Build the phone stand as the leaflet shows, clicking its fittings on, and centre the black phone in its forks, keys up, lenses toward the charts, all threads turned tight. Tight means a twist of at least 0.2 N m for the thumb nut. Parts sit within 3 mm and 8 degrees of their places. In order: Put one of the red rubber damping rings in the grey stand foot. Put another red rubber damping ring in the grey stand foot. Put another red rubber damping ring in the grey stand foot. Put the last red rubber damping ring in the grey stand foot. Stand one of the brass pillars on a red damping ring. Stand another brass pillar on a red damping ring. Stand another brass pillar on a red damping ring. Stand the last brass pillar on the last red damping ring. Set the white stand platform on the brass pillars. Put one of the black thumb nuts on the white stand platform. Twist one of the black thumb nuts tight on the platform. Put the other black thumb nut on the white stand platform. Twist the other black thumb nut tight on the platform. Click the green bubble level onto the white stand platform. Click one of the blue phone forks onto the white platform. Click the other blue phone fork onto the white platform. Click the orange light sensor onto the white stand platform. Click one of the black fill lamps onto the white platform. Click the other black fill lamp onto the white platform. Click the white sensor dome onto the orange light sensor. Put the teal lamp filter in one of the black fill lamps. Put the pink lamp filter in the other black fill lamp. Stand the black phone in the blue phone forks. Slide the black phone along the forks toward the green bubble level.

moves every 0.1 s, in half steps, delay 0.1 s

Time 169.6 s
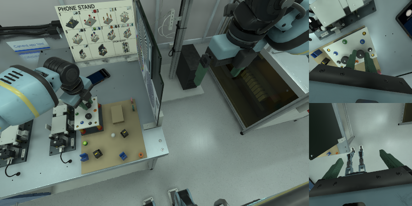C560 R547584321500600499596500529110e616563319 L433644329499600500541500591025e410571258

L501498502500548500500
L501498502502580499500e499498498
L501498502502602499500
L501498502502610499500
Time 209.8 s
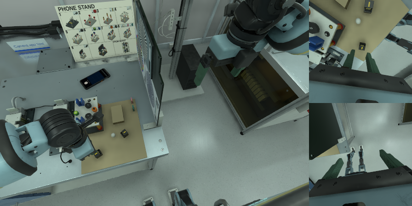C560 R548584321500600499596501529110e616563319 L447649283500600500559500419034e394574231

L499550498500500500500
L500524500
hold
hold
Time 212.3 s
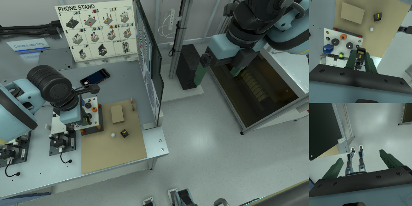C560 R548584322500600499596500529110e616563319 L439633309500600499526499403025e400567245

L498536501
L499518498
hold
hold
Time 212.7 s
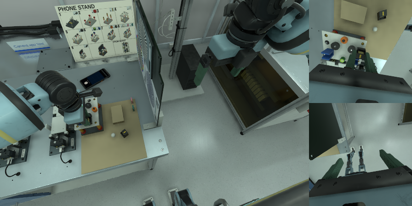C560 R547583321500600500596500529110e616563319 L439639309500600499525500403025e400569245

hold
L501502502498500501500
L501504502
L500510500
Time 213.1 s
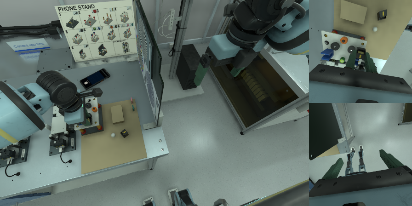C560 R547584321500600499596500529110e616563319 L439639310499600499525499403025e400569245

L500514500
L500516500
L500516500
L500512500
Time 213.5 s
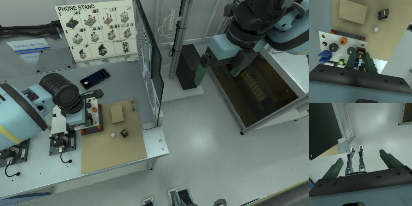C560 R547583321500600500596500529110e616563319 L439642309499600499525499403025e401571245

L500512500
hold
hold
L500508500
L500504500
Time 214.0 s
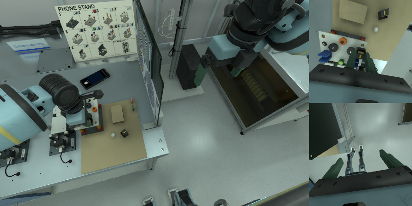C560 R548584321500600499596500529110e616563319 L439642309499600499525499403025e400571245

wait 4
L500500500
hold
hold
hold
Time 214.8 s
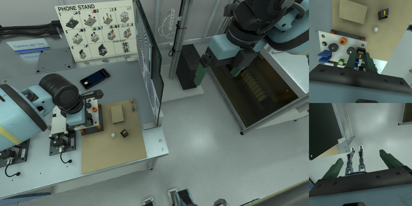C560 R548584321500600499596500529110e616563319 L439642309499600499525499403025e400571245

L500500500500500500515
L500500500500500500507
hold
hold
L500494500
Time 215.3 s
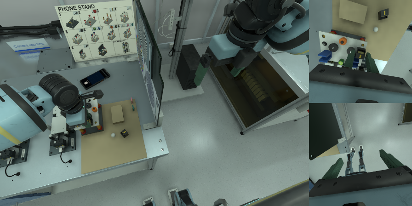C560 R548583321500600500596500529110e616563319 L439642310499600499525499403032e400571245

L500480500
L510468499500498500500
L532468496500488500505
L561476490500476500500
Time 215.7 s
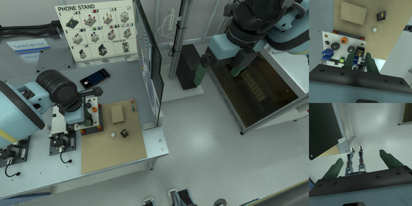C560 R547583321500600500596500529110e616563319 L441636309499600499529499404032e401569246

L595488485500462500500
L617506482500454500497e537496552
L617528482500452500500e544504557
L595550485500460500500
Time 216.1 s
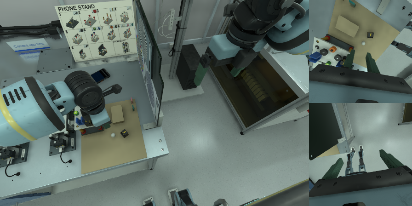C560 R548584321500600499596500529110e616563319 L464637306499600499557500418034e408568256

L556576492499476498500
L522592496499490498500
L504582499
L500558500
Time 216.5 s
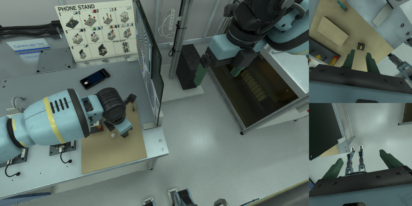C560 R547584322500600499596500529110e616563319 L472654305499600499566500424034e413578261

L500530500
L500510500
hold
hold
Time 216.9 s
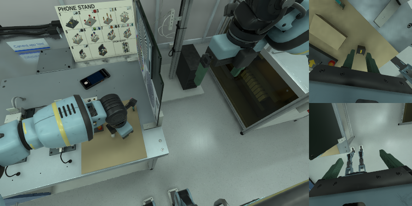C560 R548583321500600500596500529110e616563319 L472658304500600499565500424034e413580261

hold
hold
L502508499e503498503
L502518499500498500500e505502505
L500522500
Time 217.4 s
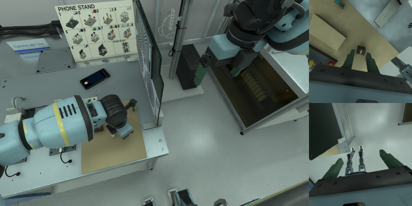C560 R548584321500600499596500529110e616563319 L472660304500600499566500425034e414580261

L500520500500498500482
L500512500
hold
hold
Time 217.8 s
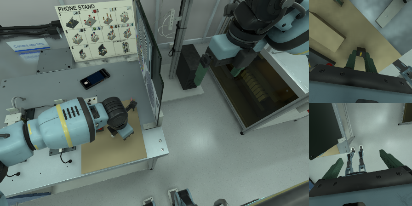C560 R548584321500600499596500529110e616563319 L472662304500600499566500425025e414581261

L500502500
L500490500
L500468500
L500424500
L496392501500496500500
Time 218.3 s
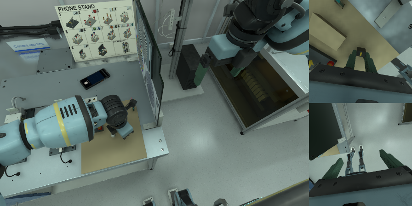C560 R547584322500600499596500529110e616563319 L472654305500600500566500425025e413578260

L486388510500476500500e489440490
L474406519498450501500e491448490
L463440531498428501500e494468491
L456476536500414500500e494488493
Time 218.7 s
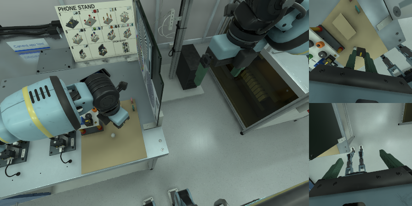C560 R548583321500600500596501529110e616563319 L467635308500600499587500451025e410567258

L452496539500408500500e495500495
L451500540500408500500e497502497
L451498540500406500500e499500498
L451500540500406500500
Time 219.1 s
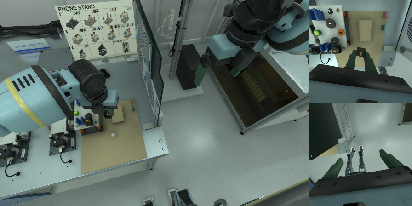C560 R547583321500600500596500529110e616563319 L456634317500600499598500518025e410567257

L452502539501408502500
L452500539501408502500
L452500537501408502500e506496507
L450500538500406500500e508494508
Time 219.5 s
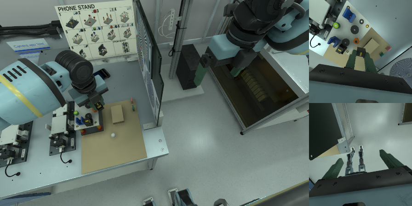C560 R547584322500600499596500529110e616563319 L446634325500600499564501577025e411568258

L451498540501406502500
L452498539502408501500
L456502536502412501500
L459502533502422499500
